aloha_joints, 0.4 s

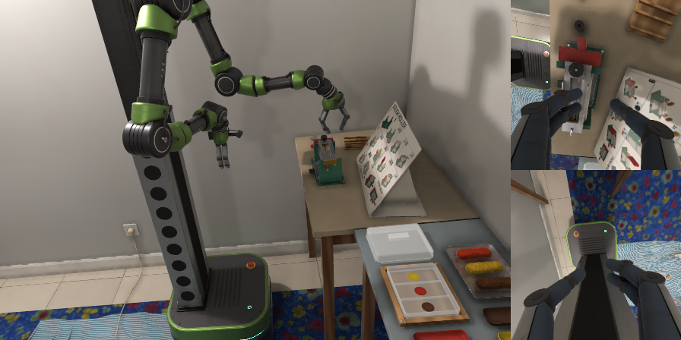R joints -67 -37 122 18 -51 150, 145 -16 962, -1 -4 -100, 0 -100 4, 28, tips 0 -23 146, 12 22 147, -12 22 147. L joints -13 9 88 -13 -57 -160, 593 138 986, 2 -1 -100, 100 7 2, 39, tips 0 29 145, 12 -27 147, -12 -28 147. Torso joints 830. Base. Camera 364 -1309 1659, -7 86 -50, 99 1 -12
[-0.222, 0.157, 1.528, -0.229, -0.995, -2.788, 0.31, 0.000, 0.029, 0.145, 0.012, -0.027, 0.147, -0.012, -0.028, 0.147, -1.164, -0.643, 2.133, 0.320, -0.886, 2.611, 0.23, 0.000, -0.023, 0.146, 0.012, 0.022, 0.147, -0.012, 0.022, 0.147, 0.830, 0.000, 0.000, 0.000]

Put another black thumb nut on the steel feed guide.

[-0.019, 0.069, 1.630, -0.216, -1.010, -2.810, 0.31, 0.000, 0.029, 0.145, 0.012, -0.027, 0.147, -0.012, -0.028, 0.147, -1.179, -0.640, 2.133, 0.308, -0.884, 2.631, 0.23, 0.000, -0.023, 0.146, 0.012, 0.022, 0.147, -0.012, 0.022, 0.147, 0.830, 0.000, -0.002, 0.003]
